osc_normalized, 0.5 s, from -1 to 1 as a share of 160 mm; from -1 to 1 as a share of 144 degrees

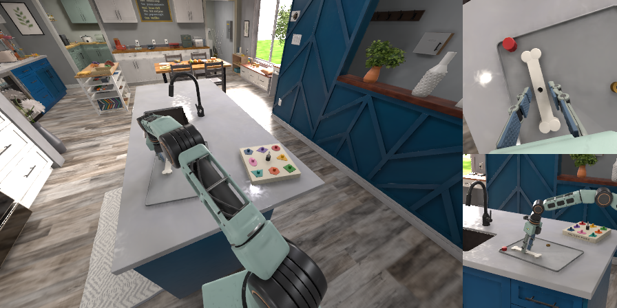R 724 286 40, 28 -1 -96, -6 -100 -1, 44. Base. Head -16 41. Camera 1 112 629, 73 -20 -65, -27 -96 0

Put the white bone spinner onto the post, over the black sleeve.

[0.002, 0.001, -0.032, -0.004, 0.001, 0.000, 0.94, 0.000, 0.000, 0.000, 0.000, 0.000]
